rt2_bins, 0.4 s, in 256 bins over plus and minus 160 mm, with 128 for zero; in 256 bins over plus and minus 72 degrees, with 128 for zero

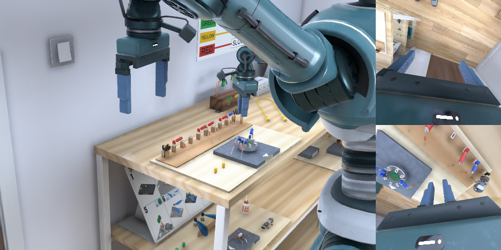R 443 -459 109, -1 0 -100, 70 -72 -1, 22. L 371 265 372, 0 0 -100, 0 100 0, 110. Base. Camera -93 944 647, 44 -82 -37, -87 -49 3

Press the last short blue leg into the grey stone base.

0 159 96 127 128 127 72 205 128 128 128 128 128 128 0 128 128 128
